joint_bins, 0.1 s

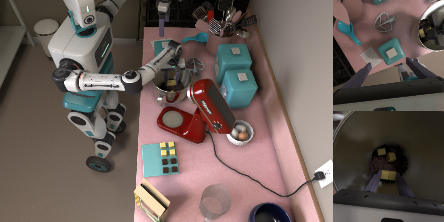R joints 96 -2 -94 66 97 -88 140, 487 61 71, 0 0 -100, -95 -31 0, 51. L joints 129 57 -98 104 117 -109 50, 390 288 268, 0 0 -100, 0 -100 0, 128. Torso joints 394. Base. Camera 634 -901 1186, -10 56 -82, 98 22 3

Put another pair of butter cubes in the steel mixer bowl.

128 128 128 128 128 128 128 131 128 128 128 128 128 128 128 255 128 128 128 128
